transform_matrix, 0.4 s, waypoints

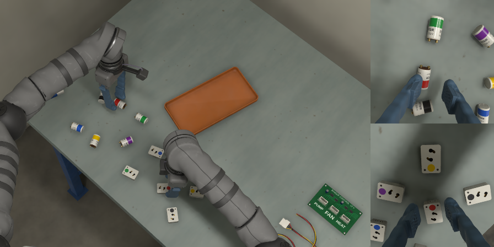R 457 0 866, -3 8 -100, -92 -39 0, 37. L 632 251 869, -16 -8 -98, -98 15 15, 30. Camera -64 -191 2473, 40 13 -91, 37 -93 3
right matrix: 0.392 -0.919 -0.029 0.457 -0.916 -0.393 0.079 0.000 -0.084 -0.004 -0.996 0.866; gripper: 0.037
left matrix: -0.140 -0.976 -0.165 0.632 -0.985 0.154 -0.077 0.251 0.101 0.152 -0.983 0.869; gripper: 0.030

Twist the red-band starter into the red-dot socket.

right matrix: 0.392 -0.919 -0.029 0.458 -0.916 -0.393 0.078 0.000 -0.084 -0.004 -0.996 0.856
left matrix: -0.151 -0.974 -0.166 0.619 -0.983 0.166 -0.079 0.252 0.105 0.151 -0.983 0.858
